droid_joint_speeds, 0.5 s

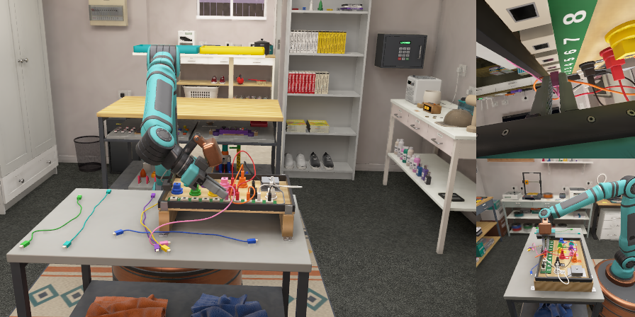R joints -31 9 104 57 73 -106, 551 498 111, -35 73 -59, -90 -43 0, 12. Camera 1610 1023 568, -87 -39 -29, -42 91 2

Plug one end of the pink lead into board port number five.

[0.00, 0.00, 0.00, 0.01, 0.01, 0.00, 0.80]
